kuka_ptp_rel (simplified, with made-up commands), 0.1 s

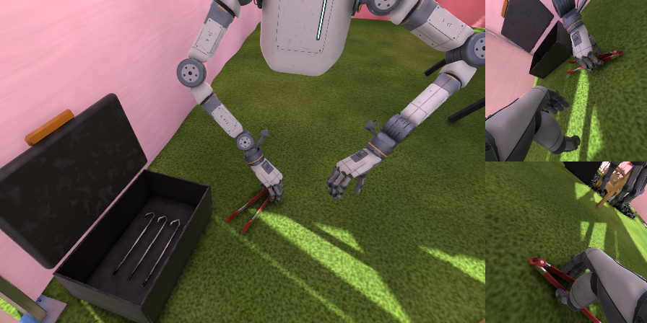R joints 32 28 -108 78 -1 -12 44, 234 -19 22, -3 0 -100, 34 94 0, 27, tips 15 25 124, 21 67 125, 4 68 125, -13 87 122, -27 75 109. L joints -2 68 -50 110 58 -17 -42, 298 208 158, 25 8 -97, -35 94 -1, 57, tips 15 -10 124, 21 -83 125, 4 -83 126, -12 -83 122, -28 -85 109. Torso joints 20. Camera 905 53 760, -72 -19 -67, -26 96 1

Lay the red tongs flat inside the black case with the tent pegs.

R: PTP_REL {A1 1.52, A2 -0.48, A3 -1.89, A4 -0.87, A5 1.90, A6 1.76, A7 0.55}
R: GRIP(5.1)
R: SET_thumb({thumb_x -0.3, thumb_y 3.1, thumb_z -1.1})
R: SET_index({index_x 0.1, index_y -2.3, index_z -0.1})
R: SET_middle({middle_x 0.2, middle_y -1.5, middle_z -0.3})
L: GRIP(57.3)
